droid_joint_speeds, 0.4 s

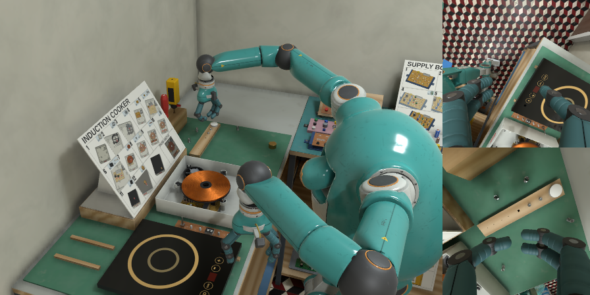R joints 89 81 -81 72 -79 85 -39, 516 -480 124, -2 -2 -100, -65 -76 2, 13, tips 0 -16 130, 12 15 131, -12 14 130. L joints 87 94 -59 129 -72 92 68, 341 292 198, -1 0 -100, 98 18 -1, 78, tips 0 48 146, 12 -47 147, -12 -47 147. Torso joints 469. Base. Camera 366 1004 976, 5 -83 -55, -100 -7 1

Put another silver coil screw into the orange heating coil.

[-0.27, -0.10, -0.04, -0.35, 0.02, -0.22, 0.38, 0.90, 0.000, 0.000, 0.000, 0.000, 0.000, 0.000, 0.000, 0.000, 0.000, 0.00, 0.00, 0.00, 0.00, 0.00, 0.00, 0.00, 0.38, 0.000, 0.000, 0.000, 0.000, 0.000, 0.000, 0.000, 0.000, 0.000, 0.000, 0.000, 0.000, 0.000]
